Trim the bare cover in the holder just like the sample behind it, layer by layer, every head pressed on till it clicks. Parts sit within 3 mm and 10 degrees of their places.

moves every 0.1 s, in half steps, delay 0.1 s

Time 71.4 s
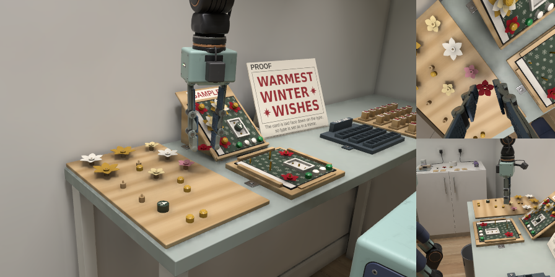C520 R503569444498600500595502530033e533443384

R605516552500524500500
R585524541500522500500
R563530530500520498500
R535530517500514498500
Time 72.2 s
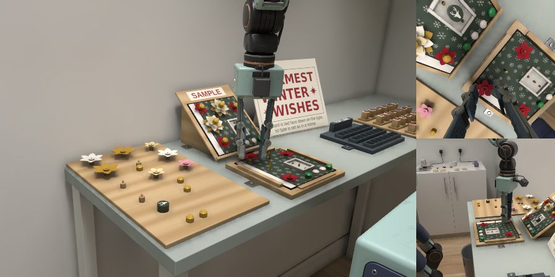C520 R527578456499600500600501507033e542449394

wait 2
R500502500500498500500
R500506500
R500508500
R500506500
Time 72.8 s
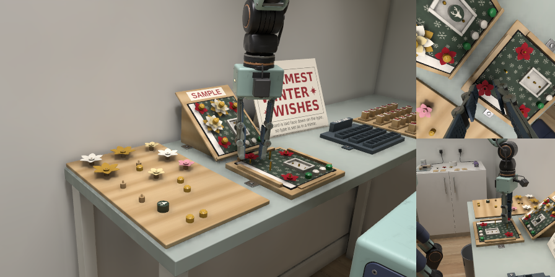C520 R527579456500600500600500508033e541449394

R500506500
R500508500
R500510500
R500510500
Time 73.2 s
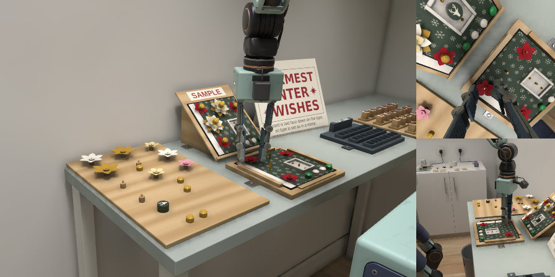C520 R527580456499600500600501508033e541450395

R500508500
R500506500
R500500500
hold
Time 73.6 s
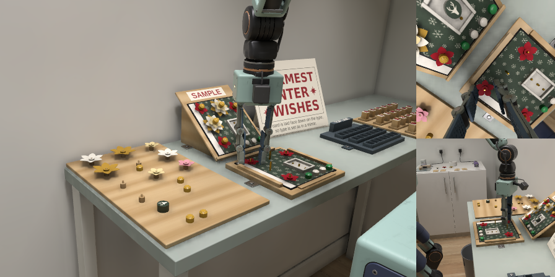C520 R527582456499600500600501508033e541451395

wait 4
R500500500500500500510
R500500500500500500506
hold
hold
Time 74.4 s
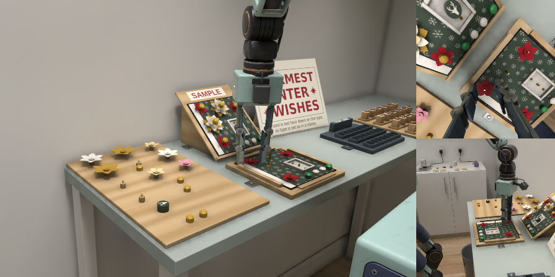C520 R527582456499600500600501508039e541451395

R500498500
R498484500
R494466499500500500518
R469456492500498500500
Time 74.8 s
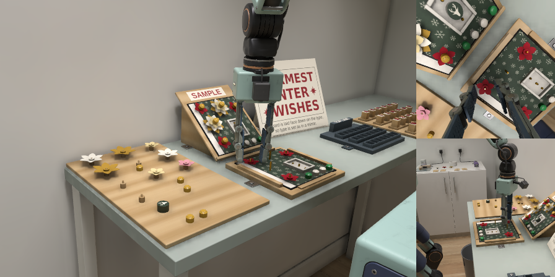C520 R526579456499600500600501508039e541450395

R438458485500494500500
R409466478500492500500
R394476472500492500500
R390486471500490500500
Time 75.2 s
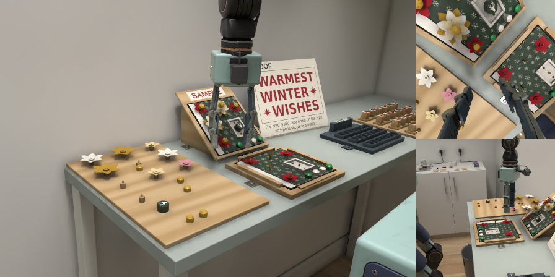C520 R511571453499600500599501512057e537446389

R387492472500490500500
R390496471500490500500
R388500470500490502500
R388504470500490502500
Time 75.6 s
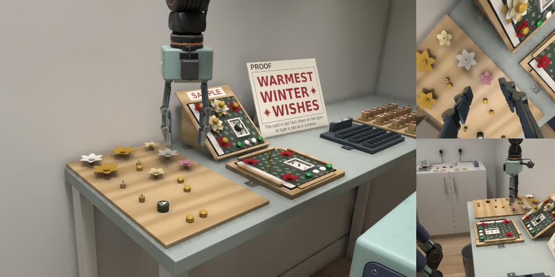C520 R487569446499600500598500520057e526449385

R388506470500490500500
R394510472500490500500
R399516473500490502500
R418520480501490502500
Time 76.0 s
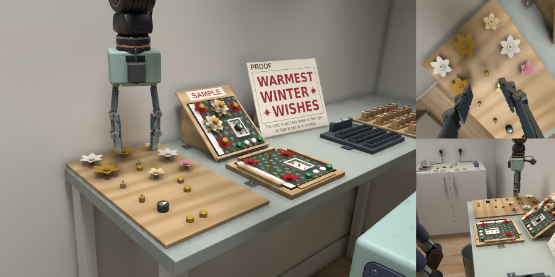C520 R463571439500600499596500527057e515457382

R438522485501492502500
R459522490500494502500
R481520495
R494512499
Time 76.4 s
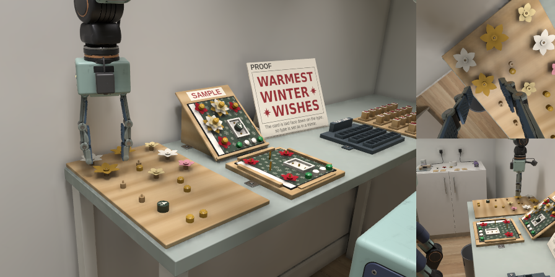C520 R451575436499600499595501533057e508466382

hold
hold
hold
R501510502
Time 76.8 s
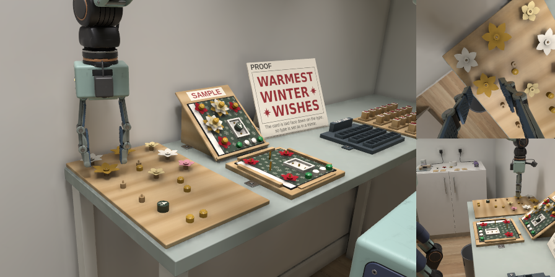C520 R451576436499600499595501533057e507467382

R500518502
R500518500
R500512500
hold
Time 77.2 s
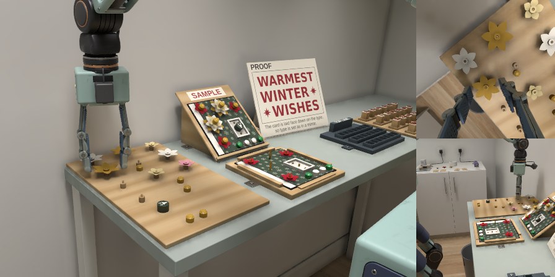C520 R451580436499600499595501532057e507469382

hold
R500500500500498500486
hold
hold
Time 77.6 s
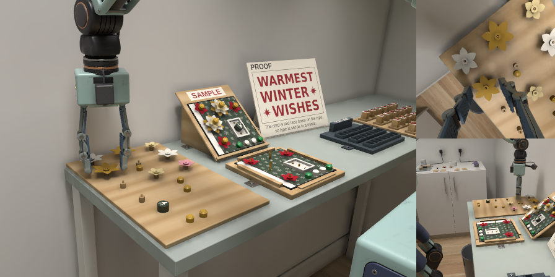C520 R451580436499600499594501533055e507469383

hold
hold
hold
R500500500502500500494
hold
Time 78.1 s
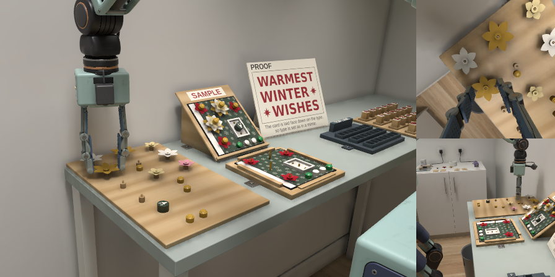C520 R451580436499600499594501533048e507469383

hold
hold
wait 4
R504480501
R511460505
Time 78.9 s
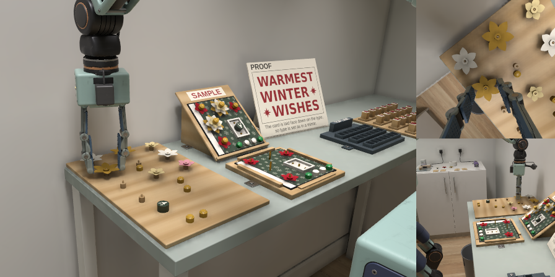C520 R451580436499600500594501533048e507469382

R546452515498494500500
R582458526498484500500
R605468532498474500500
R618478533499466498500
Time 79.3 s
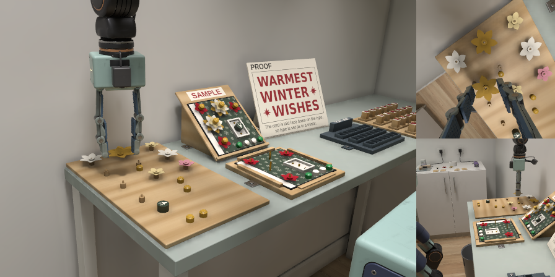C520 R460571440498600500592501539048e513460383

R623486536500464498500
R622490538500464500500
R623494536498464500500
R625498537499464498500
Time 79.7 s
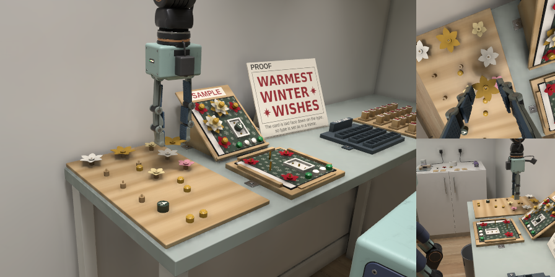C520 R487567448499600500579501562048e529449387

R625502537500462498500
R621504536500464500500
R619510535498464500500
R615516536500464500500
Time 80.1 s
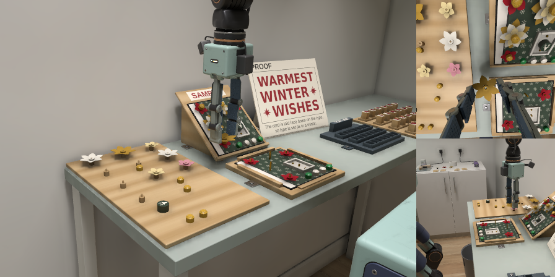C520 R514568456499600500558500581048e544446392

R596522530500468498500
R577526521500472498500
R542526512500480500500
R519524507500488500500
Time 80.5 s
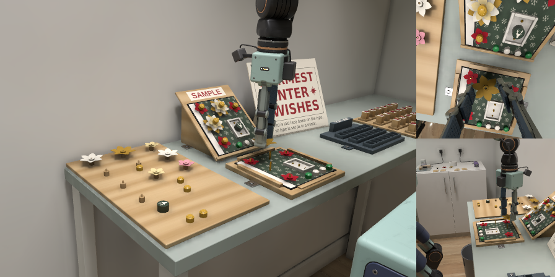C520 R536572462499600500537500593048e556447397

R506514501
hold
R500498500502500500500
hold
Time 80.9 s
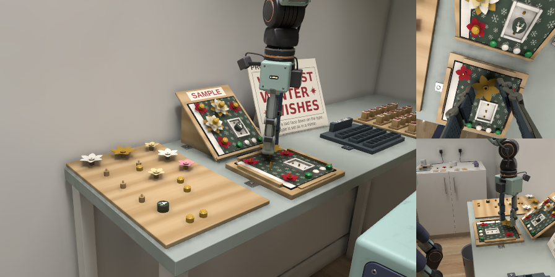C520 R538575463499600500532500595048e558449399

hold
hold
R500502502
R500504502
R500506500
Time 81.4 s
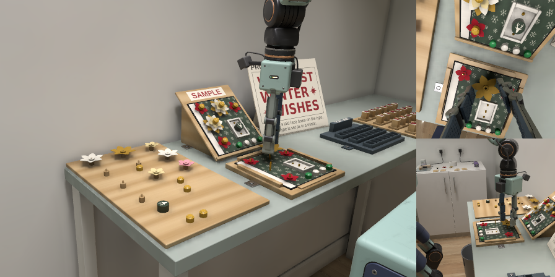C520 R538575463499600501532500595048e558449399

R500506500
R500506500
R500508500
R500510500
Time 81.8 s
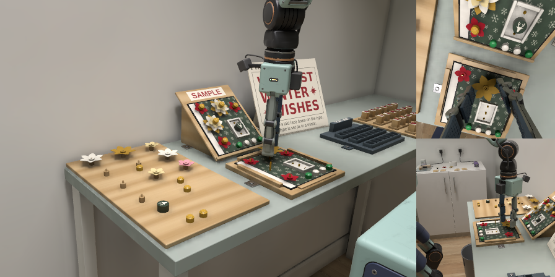C520 R538577463499600501532500595048e558450399

R500510500
R500510500
R500512500
R500512500
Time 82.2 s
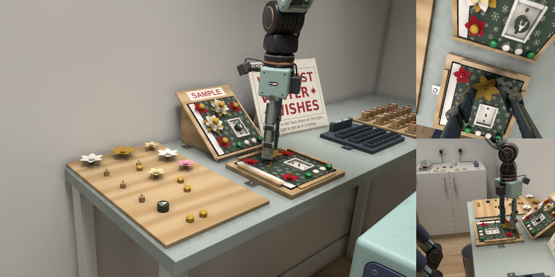C520 R538579463499600501532500595048e558451400

R500510500
R500508500
R500508500
R500506500
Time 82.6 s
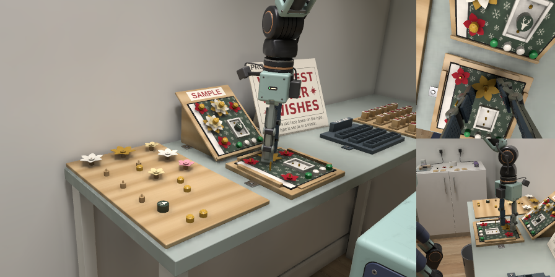C520 R538581463499600501532500595048e557452401

R500500500
hold
hold
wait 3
R500500500500500500510
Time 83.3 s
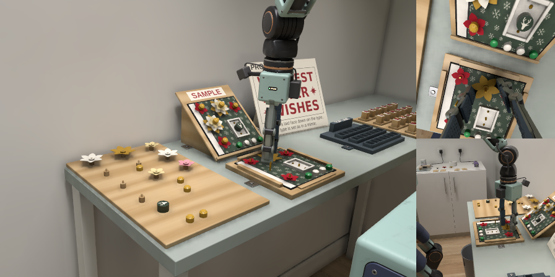C520 R538581463499600501532500595048e557452401

R500500500500500500506
hold
hold
R500494500
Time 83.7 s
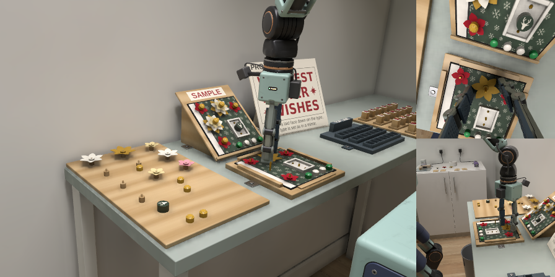C520 R538581463499600501532500595054e557452401

R497478497
R486462490500502500500
R455456474500506500500
R426462459500512500500
